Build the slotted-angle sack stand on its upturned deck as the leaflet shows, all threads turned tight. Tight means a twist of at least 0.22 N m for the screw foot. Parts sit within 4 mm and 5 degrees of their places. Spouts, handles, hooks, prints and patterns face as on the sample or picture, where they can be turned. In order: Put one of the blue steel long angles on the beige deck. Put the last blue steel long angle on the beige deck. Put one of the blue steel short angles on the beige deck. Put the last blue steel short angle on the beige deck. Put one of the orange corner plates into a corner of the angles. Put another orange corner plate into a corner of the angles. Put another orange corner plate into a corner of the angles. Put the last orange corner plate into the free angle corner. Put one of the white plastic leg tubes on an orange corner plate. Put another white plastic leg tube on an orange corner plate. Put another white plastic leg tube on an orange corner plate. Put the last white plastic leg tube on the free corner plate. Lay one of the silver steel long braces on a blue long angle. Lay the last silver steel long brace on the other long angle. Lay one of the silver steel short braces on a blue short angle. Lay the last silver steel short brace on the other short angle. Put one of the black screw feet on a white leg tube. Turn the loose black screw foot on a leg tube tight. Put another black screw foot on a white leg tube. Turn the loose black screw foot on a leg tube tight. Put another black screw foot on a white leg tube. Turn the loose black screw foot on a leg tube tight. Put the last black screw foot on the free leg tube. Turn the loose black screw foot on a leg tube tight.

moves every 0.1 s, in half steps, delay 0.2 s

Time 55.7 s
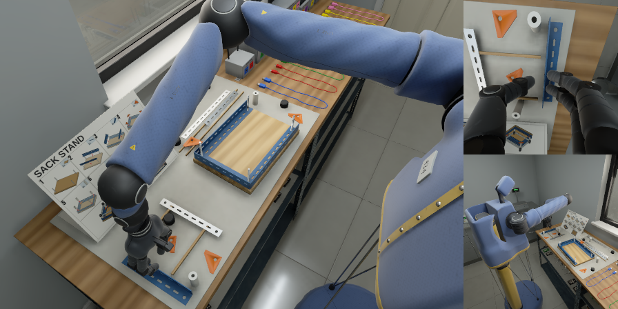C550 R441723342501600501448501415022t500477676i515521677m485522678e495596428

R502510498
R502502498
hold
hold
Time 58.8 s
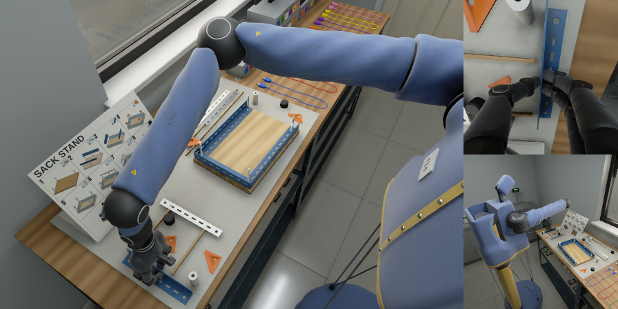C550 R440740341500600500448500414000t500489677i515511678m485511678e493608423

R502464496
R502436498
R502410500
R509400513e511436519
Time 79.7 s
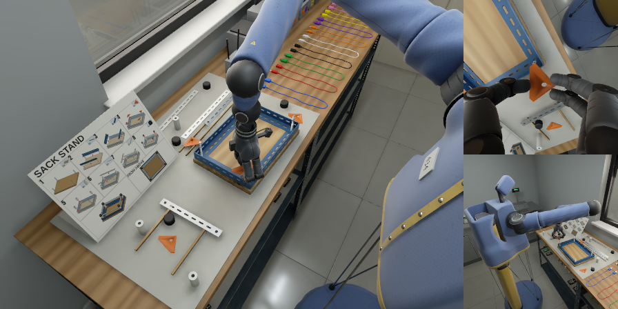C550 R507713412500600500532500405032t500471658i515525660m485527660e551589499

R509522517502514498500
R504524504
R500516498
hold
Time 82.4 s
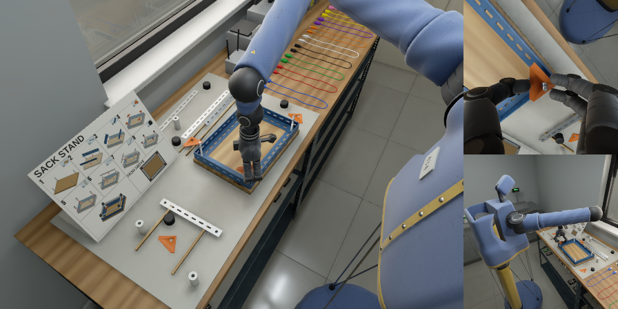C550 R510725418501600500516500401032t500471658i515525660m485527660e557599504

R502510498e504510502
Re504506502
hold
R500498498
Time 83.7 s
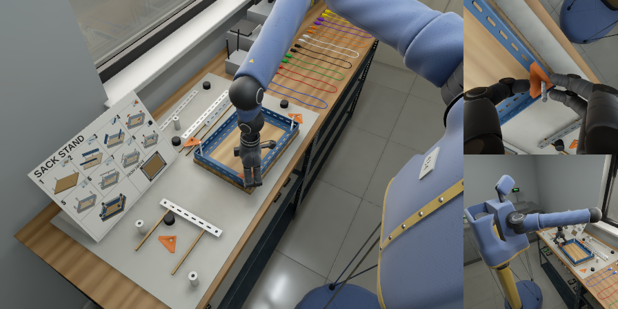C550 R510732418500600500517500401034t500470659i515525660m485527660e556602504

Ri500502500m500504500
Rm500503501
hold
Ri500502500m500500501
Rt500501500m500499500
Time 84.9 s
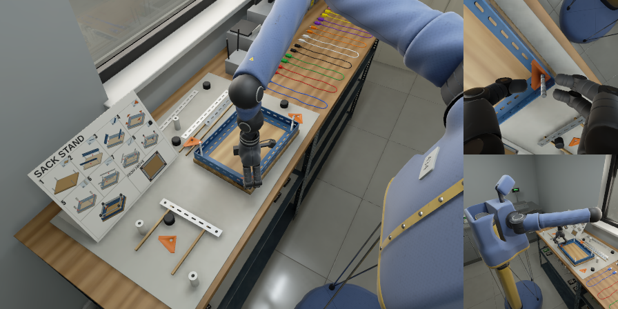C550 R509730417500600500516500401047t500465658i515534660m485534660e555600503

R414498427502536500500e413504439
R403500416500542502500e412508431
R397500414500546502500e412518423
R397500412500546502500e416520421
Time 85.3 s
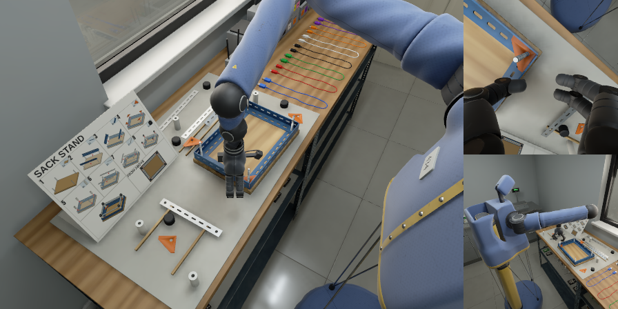C550 R495729406501600501496501400048t500464658i515534660m485535660e540601493

R395498410500546502500e419516415
R397498412500544502500
R399500414500542502500e431520410
R410500423500540502500e439490412
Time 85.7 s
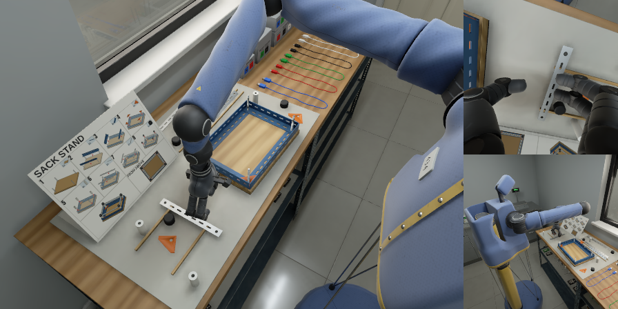C550 R472729387501600500461501408048t500464658i515534660m485535660e520603474

R422498435500534504500e451482421
R441500450500526504500
R460510466500518502500
R477514481500510502500
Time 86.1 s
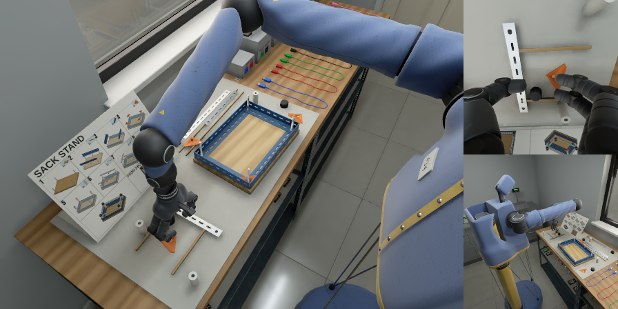C550 R454729372501600500438501422048t500464658i515534660m485535660e506602453

R492518492
R500512498
hold
hold
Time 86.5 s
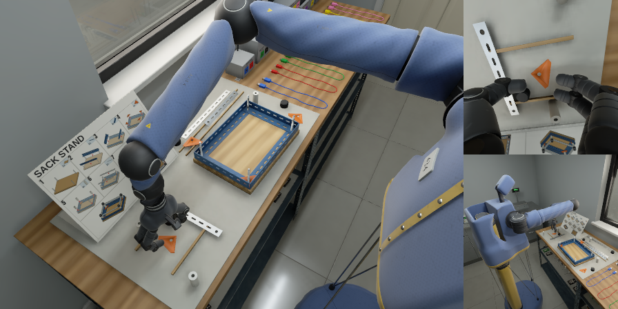C550 R446733365501600500429501429048t500464658i515535660m485535660e503606447

hold
R500498498
R500502498
R500512500
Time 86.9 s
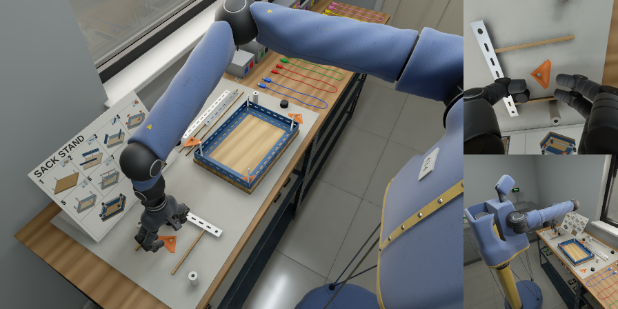C550 R446733365500600500429500429048t500464658i515535660m485535660e503607447

R500526500
R500540500
R502544498e494530492
R500540498e496526492
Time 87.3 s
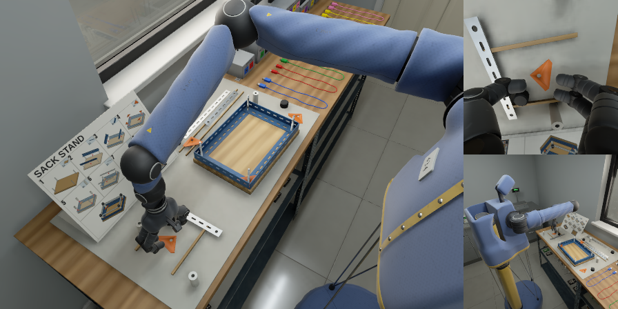C550 R446737366500600500429500429048t500464658i515535660m485535660e503609447

R500530498e496524494
R502520498e498518496
R504512498e500512498
hold
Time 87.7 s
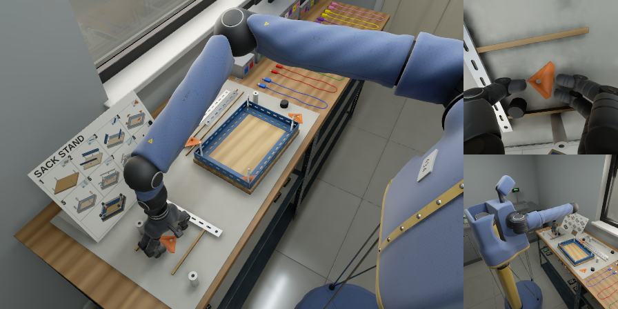C550 R445747366500600500429500429048t500464658i515535660m485535660e502614446

hold
hold
Rt500505500i500495500m500495500
hold
hold
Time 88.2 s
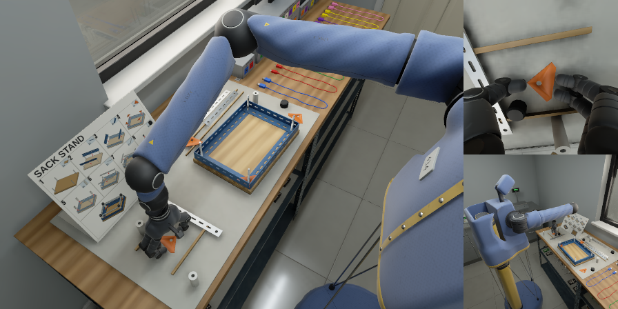C550 R445747366500600500429500429048t500464658i515534660m485535660e502615446

R502498498t500505500i500496500m500495500
Rt500501500i500500501m500495500
Rt500502499i500499500m500499500
Rt500504498i500497499m500498499
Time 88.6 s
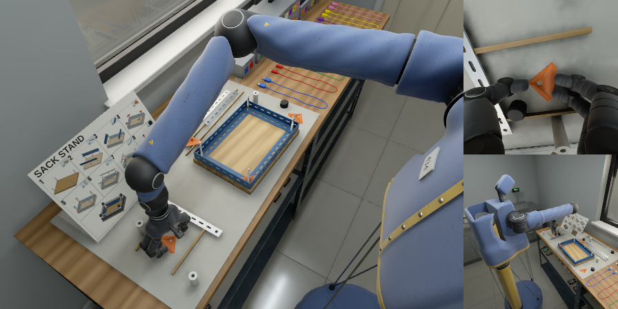C550 R445747366500600500429500429041t500468659i515531660m485531660e502615446

Rt500505498m500497499
hold
Ri500496499m500496499
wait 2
R502486496
R502470500
R503452510500490500500
R509444525500476500500
R515450545500458500500
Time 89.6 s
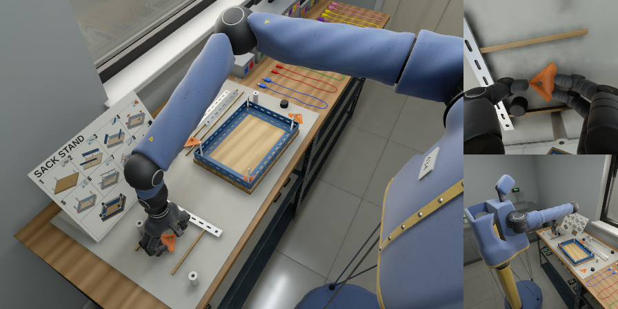C550 R446743366500600500430500429041t500468659i515531660m485531660e502613446

R520462563500440500500e529450548
R523470580502428498500e533446550
R525470588502422498500e539450554
R525470588500418498500e543446555
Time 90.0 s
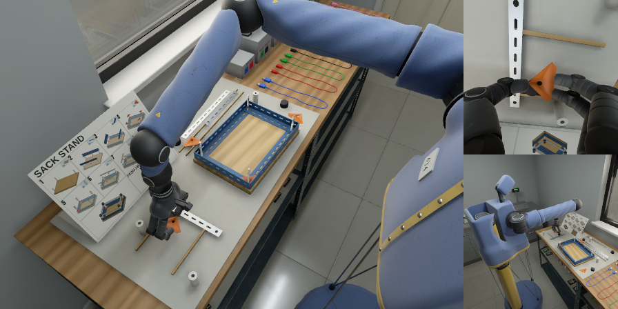C550 R449734378499600500461500408041t500468659i515531660m485531660e507603455

R527472590500418498500
R525470590500418500500
R525470590500418500500e549454549
R527472590502416498500e548452543
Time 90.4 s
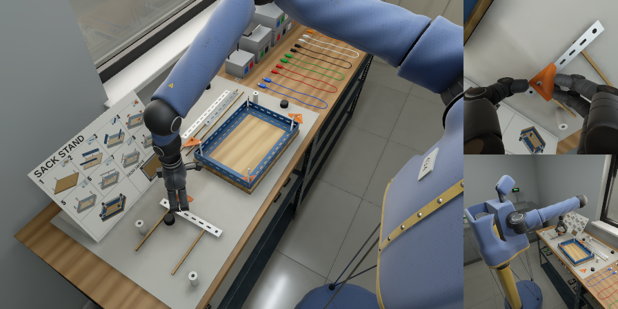C550 R454728398500600500521500402041t500468659i515531660m485531660e517591467

R525472588502418500500e548454539
R525470588502418500500e550454537
R527470588502418498500e552456537
R525472586500420498500e550460533
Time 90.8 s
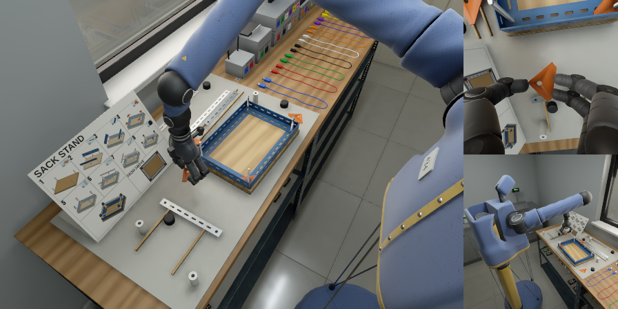C550 R460722418500600500575500433041t500468659i515531660m485531660e528579478

R523474580500426500500
R522476569502436500500e548494539
R519480559502446498500e543526545
R513490545502458498500e538538542
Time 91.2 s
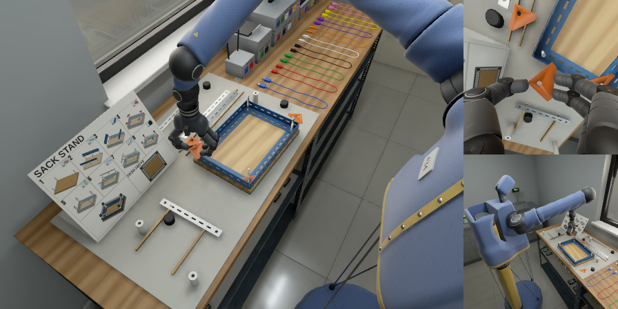C550 R465717437500600500599500485041t500468659i515531660m485531660e540570485

R510500533502468500500e526538532
R505508516502482500500e513538521
R504514504500494500500e505536514
R502508498500498500500e500522506
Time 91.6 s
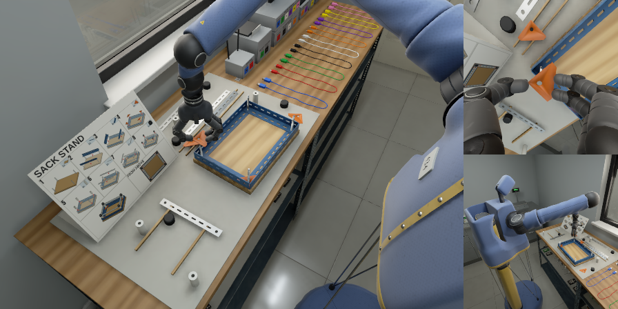C550 R467716447500600500599500515041t500468659i515531660m485531660e549575494

hold
hold
hold
hold
hold
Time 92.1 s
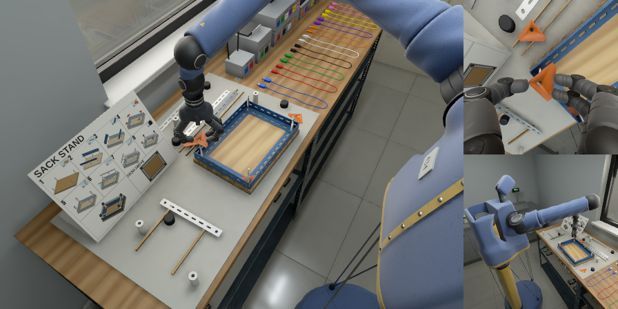C550 R468718447500600500599500517041t500468659i515531660m485531660e550579496

hold
R500500496
R502504494
R502506494
R502506496
R502506498
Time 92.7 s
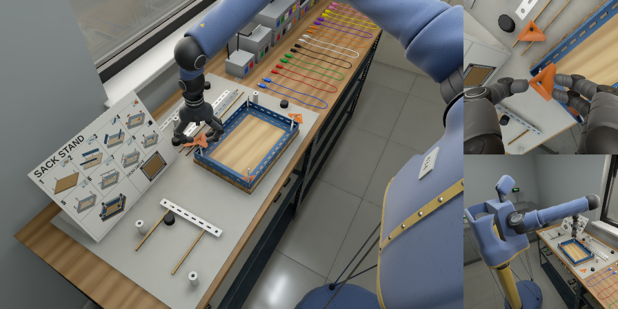C550 R468719447500600500599500516041t500468659i515531660m485531660e549580496

R502506498
R500506498
R500506496
R502504496
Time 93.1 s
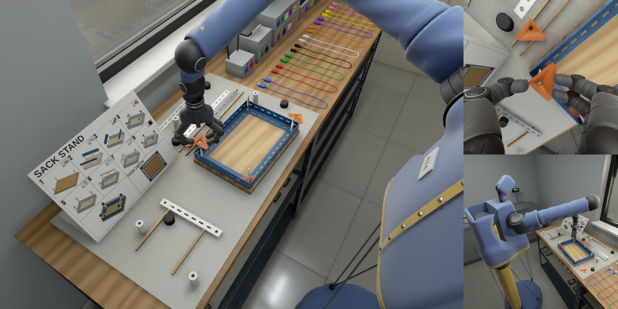C550 R468721447500600500599500516041t500468659i515531660m485531660e549581496

R502502496
hold
hold
hold
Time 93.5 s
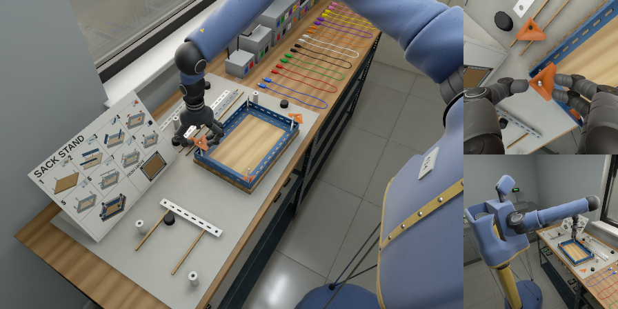C550 R468722447500600500599500517041t500468659i515531660m485531660e548582496

hold
hold
R502494498
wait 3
R502508496
R502522496
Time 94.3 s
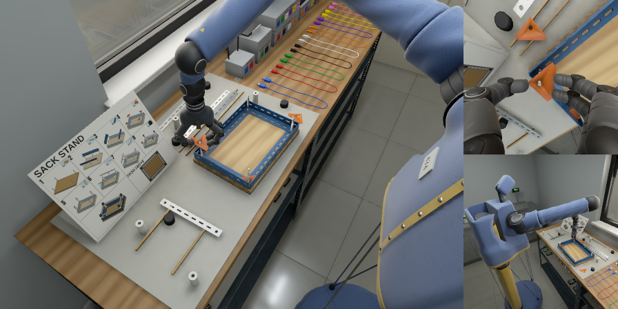C550 R468722447500600500599500517041t500468659i515531660m485531660e549582496

R502532498
R500534498
R502530498
R502522498
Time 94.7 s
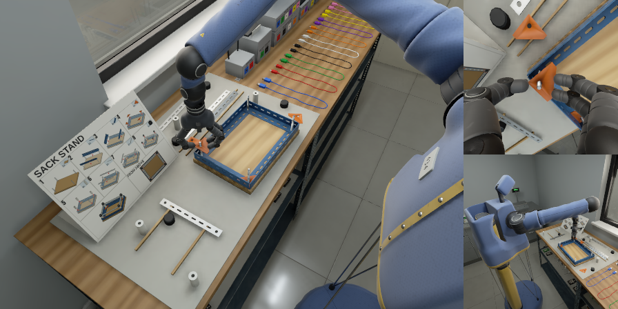C550 R468727447500600500599500517041t500468659i515531660m485531660e547585496

hold
R502500496
hold
hold
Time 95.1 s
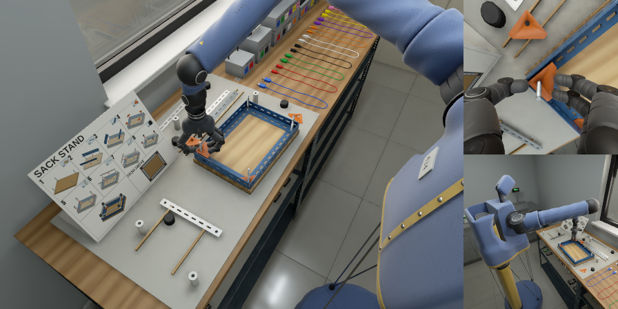C550 R468732447500600500599500516041t500468659i515531660m485531660e546588496

R498496498500502500500
R496496498t500504499i500497499m500497499
Rt500501500i500499500m500499500
R500498496t500499500i500501500m500501500
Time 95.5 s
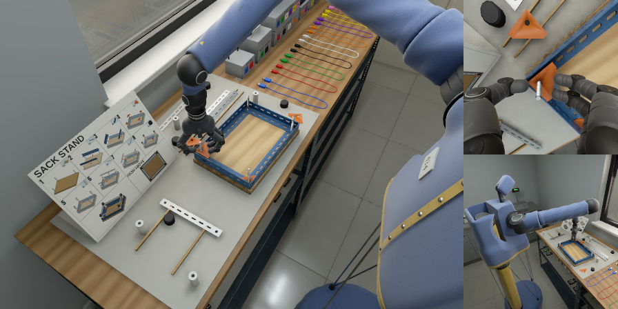C550 R468732447500600500599500516041t500468659i515531660m485531660e546589496

Rt500497500i500502500m500502500
Rt500496500i500504501m500504500
Rt500495502i500504502m500505502
hold
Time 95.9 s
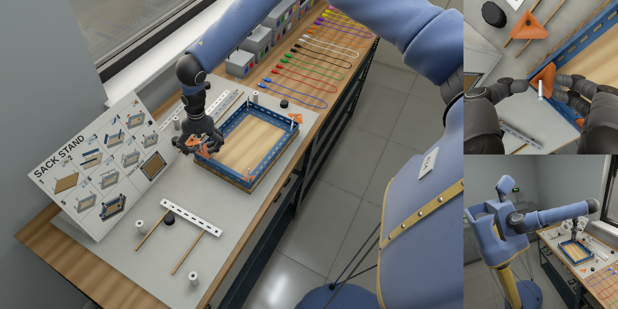C550 R467732447500600500599500516041t500467659i515531660m485531660e546589496

hold
hold
Rt500501500
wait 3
Rt500499500
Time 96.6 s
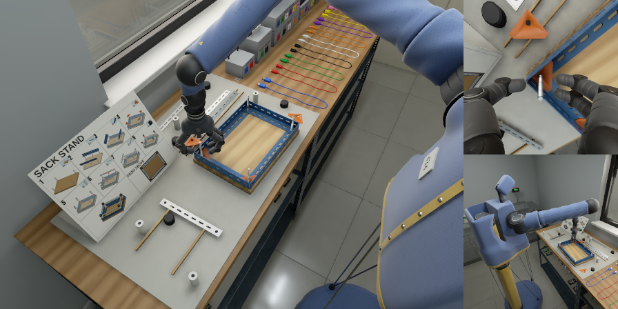C550 R467732447500600500599500516050t500463661i515535662m485536662e546589496

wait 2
R500486498500496500500t500501499m500499500
R498476502500492500500t500503498i500498499m500497499
R495478510500478500500t500501499i500501500m500499500e508506506
R491484519500460500500t500502500i500499500m500498500e510512509
R486490529500442500500t500503499i500497499m500497499
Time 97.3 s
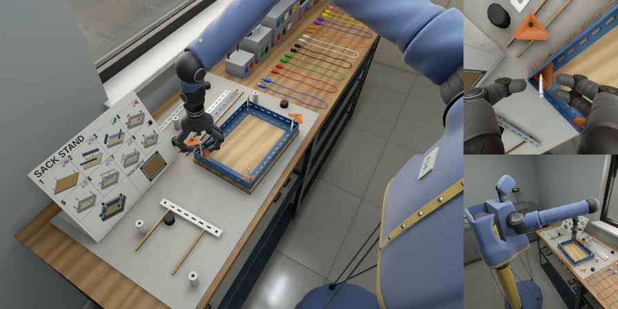C550 R467729447500600500598500521048t500464660i515535662m485535662e546587496

R482492535502428500500t500504499
R480492537502420500500
R480494539500420500500t500500499i500499499m500499499
R480494541500418500500t500499500e489480487
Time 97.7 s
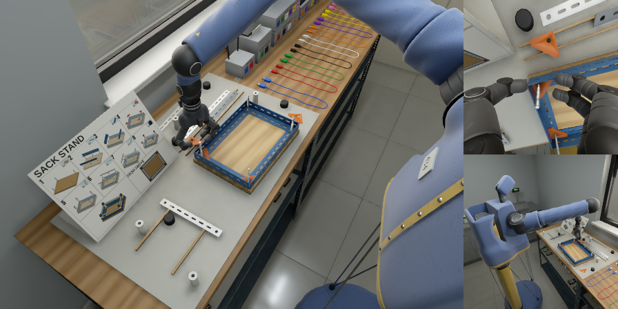C550 R463728454500600500578500563042t500467659i515532661m485532661e547586496

R480494541500420500500e489482487
R482494535502426502500e496510500
R486498531502434502500e507538514
R488502527500446500500e503534510
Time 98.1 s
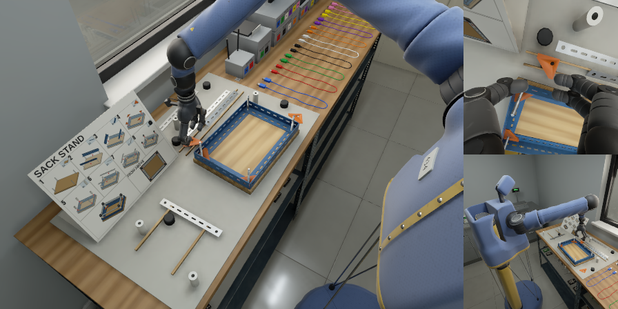C550 R459728464501600500528500596042t500467659i515532660m485531660e546581494

R491508519500460500500
R494512508502478500500
R500514500502490500500
R502508498
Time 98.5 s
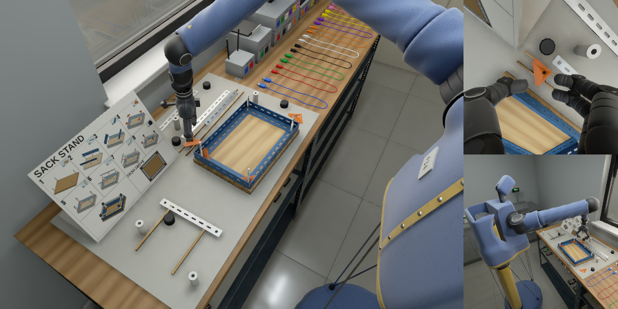C550 R456729469500600500491500600042t500467659i515532660m485531660e546586495

hold
hold
hold
R500512498
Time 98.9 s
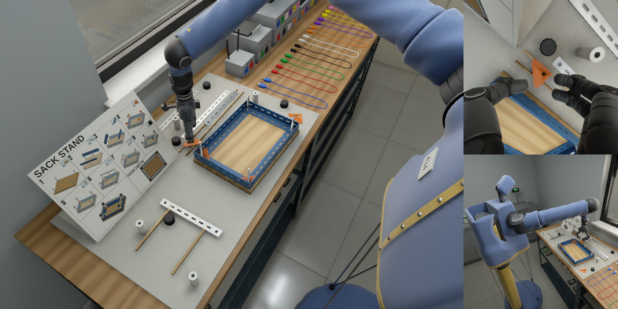C550 R456731469500600500489500599042t500467659i515532660m485531660e545587495

R500528498
R500546498
R500554498
R502544498
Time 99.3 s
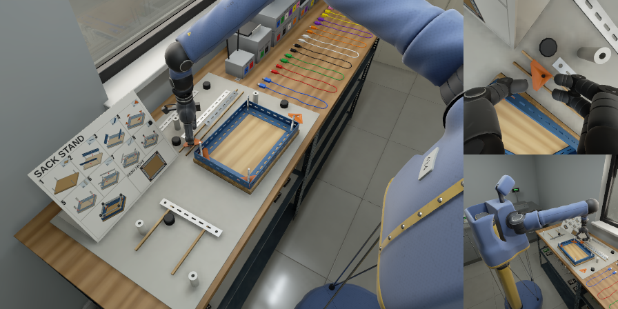C550 R455736470500600500489500599042t500467659i515532660m485531660e545589495

R502526498
R502510496
hold
hold
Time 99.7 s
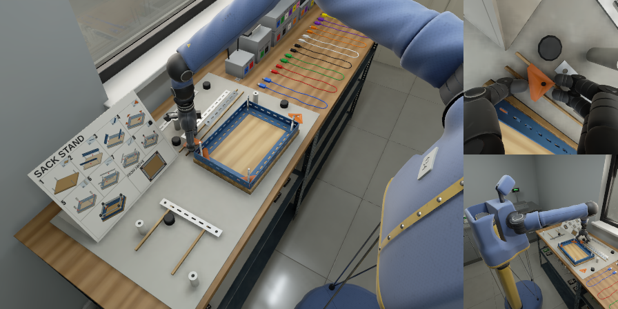C550 R456744470501600500489500599042t500467659i515532660m485531660e542595494

Rt500505500i500496500m500496500
Ri500495500m500495500
Rt500505500i500495500m500495500
Rt500503500i500495500m500495500
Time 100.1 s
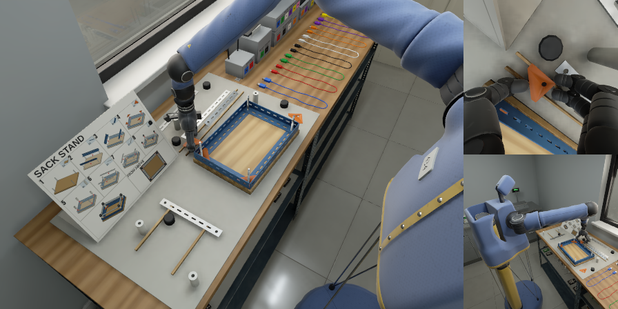C550 R456745470500600500489500599038t500469659i515530660m485530660e542596494

Rt500498500i500495500m500500499
Rt500499499i500499499m500499499
Rt500502498i500499499m500498499
Rt500504499i500498499m500496500
